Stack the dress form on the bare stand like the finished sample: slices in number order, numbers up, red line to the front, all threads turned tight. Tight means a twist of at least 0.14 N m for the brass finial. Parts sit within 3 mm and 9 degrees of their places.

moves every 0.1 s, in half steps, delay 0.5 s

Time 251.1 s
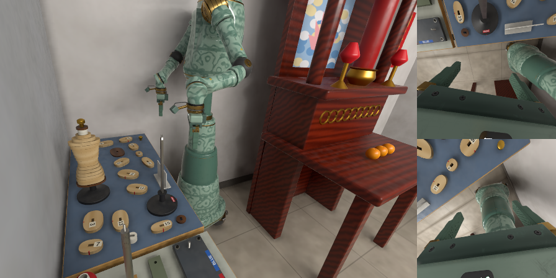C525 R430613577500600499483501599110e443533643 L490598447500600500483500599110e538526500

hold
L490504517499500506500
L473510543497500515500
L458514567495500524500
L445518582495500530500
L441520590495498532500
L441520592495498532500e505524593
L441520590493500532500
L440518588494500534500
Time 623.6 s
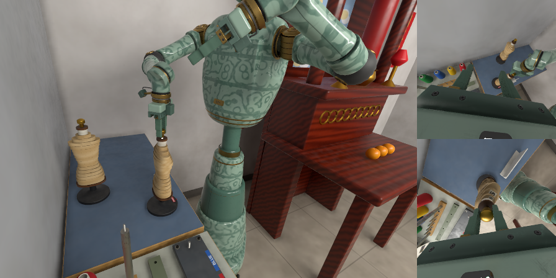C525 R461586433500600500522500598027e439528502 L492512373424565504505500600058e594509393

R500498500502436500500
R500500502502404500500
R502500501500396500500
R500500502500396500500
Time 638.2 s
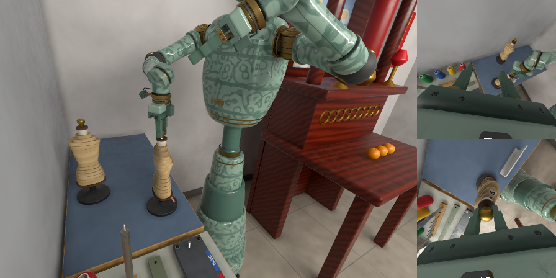C525 R461588433500600500526500596050e439529502 L492512373424564504505500600058e594509393

R508426554500470500500
R512438577500468500500
R514462595502472500500
R514482595502476500500
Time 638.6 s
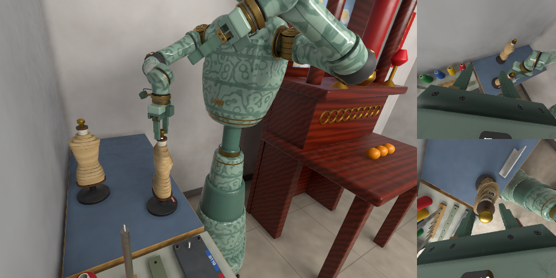C525 R461585433500600500523500597055e438528502 L492512373424564504505500600058e594509393

R512494577502482500500e474502547
R510500551502490500500
hold
R501500506
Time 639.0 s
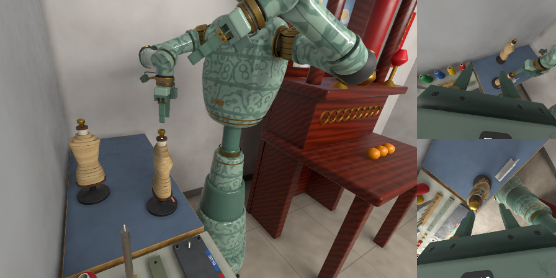C525 R463572446499600499503501600055e428522512 L492512373424564504505500600058e594509393

hold
hold
R497498478502488500500
R493496452502476500500
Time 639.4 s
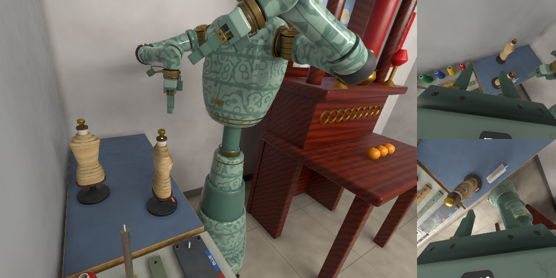C525 R466570460499600499492501600055e424522519 L492512373424564504505500600058e594509393

R491498436500468498500
R491502434500464498500
R492510438500462500500e534520461
R492514446500462500500e537526465
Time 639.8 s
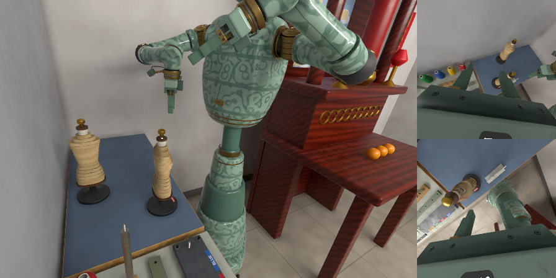C525 R466570460499600500491500600055e425522518 L492512373424565504505500600058e594509393

R494522454498462500500e534526471
R495528460498460500500e532526478
R495534468498462500500
R496538474498464500500
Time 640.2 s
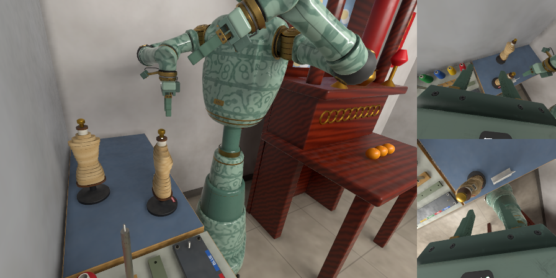C525 R463571446501600501467499594055e431524509 L492512373424565503505500600058e594509393

R498536484498470500500
R500532492498478500500
R499532496499486502500
R500530498
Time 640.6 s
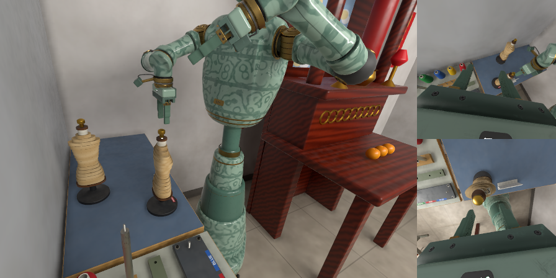C525 R462576437501600501441499581055e438529503 L492512373424565503505500600058e594509393

R500520500500498500500
R500506500
hold
hold
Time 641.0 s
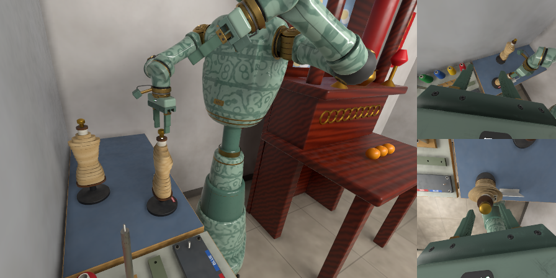C525 R461583433500600501426500568055e442534502 L492512373424565504505500600058e594509393

R500500502500500500460
R500500502500500500460
R500500502500500500460
hold
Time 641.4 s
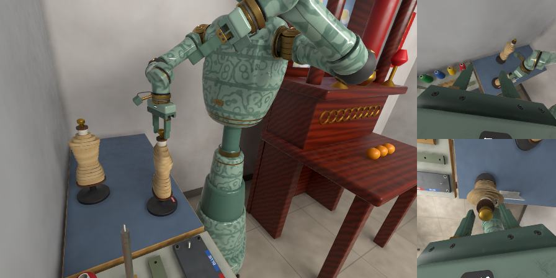C525 R461587433500600501425499566055e443535502 L492512373424565504505500600058e594509393

R499498502500504500500
R499498502500518500500
R499498502498532500500
R498498500498540500500
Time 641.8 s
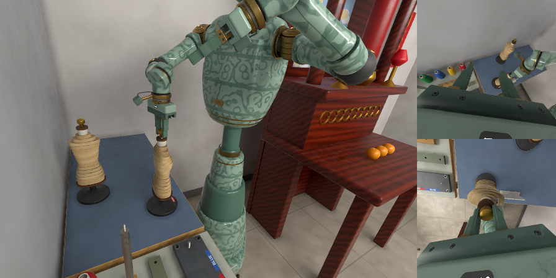C525 R461587433500600501425499566027e443535502 L492512373424564504505500600058e594509393

R498498500500540500500
R498500500500526500500
R498500500500512500500
hold
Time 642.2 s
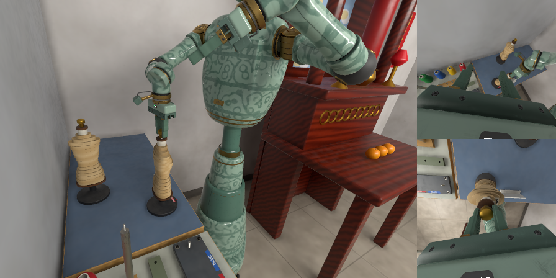C525 R462587433500600501433500574027e442535503 L492512373424564504505500600058e594509393

hold
R499500502500502502528
hold
R499500502500502500500
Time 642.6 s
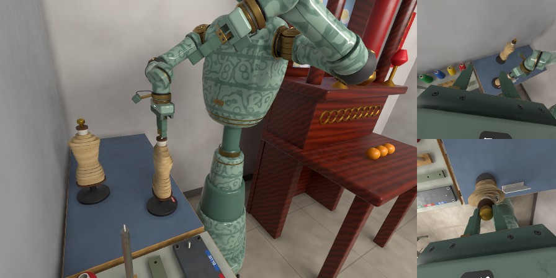C525 R462587433501600501447500585027e442534503 L492512373424564504505500600058e594509393

hold
R503482503500496500500
R508452506500488500500
R519432518500478500500
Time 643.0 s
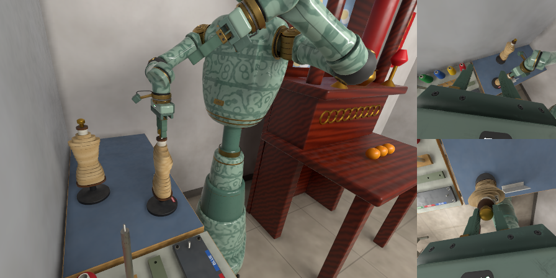C525 R461587433500600501448499585055e442534503 L492512373424565504505500600058e594509393

R536426539500470500500e473470508
R552438558502468500500e475476514
R566462571502472500500e479484515
R565482569502476500500e485492514
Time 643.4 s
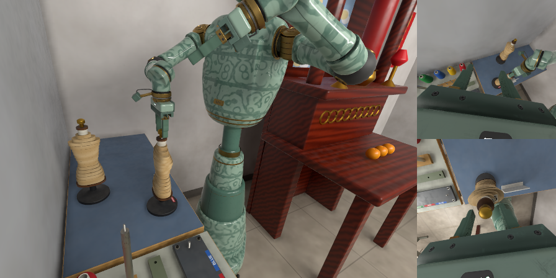C525 R462582434500600500445500583055e441532503 L492512373424564504505500600058e594509393

R552496558502482500500e492498508
R536500539502490500500e497500503
hold
R505500505
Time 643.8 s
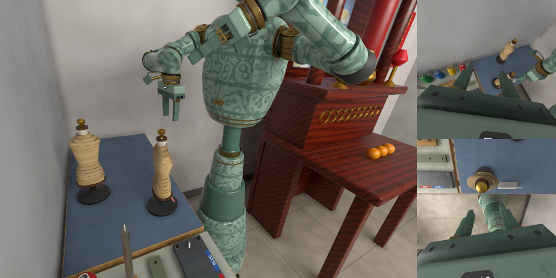C525 R472570445500600500428500570055e435527505 L492512373424564504505500600058e594509393

hold
hold
hold
hold
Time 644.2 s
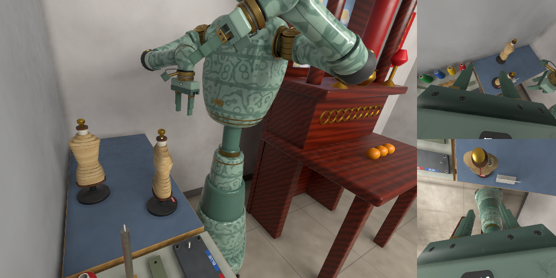C525 R480569453499600500423500563055e434527507 L492512373424564504505500600058e594509393

hold
hold
hold
hold
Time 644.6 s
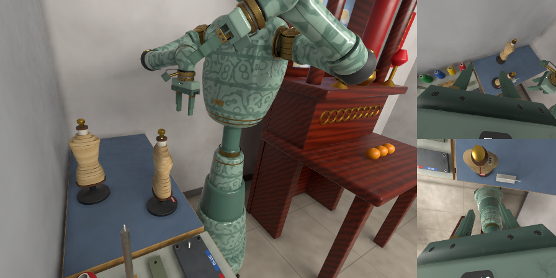C525 R480569453500600501423500563055e434527507 L492512373424564504505500600058e594509393

hold
hold
hold
hold
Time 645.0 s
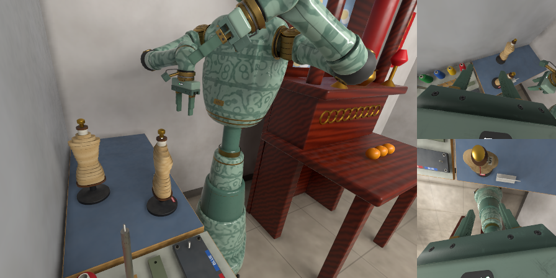C525 R480569453500600501423500563055e434527507 L492512373424565504505500600058e594509393

done
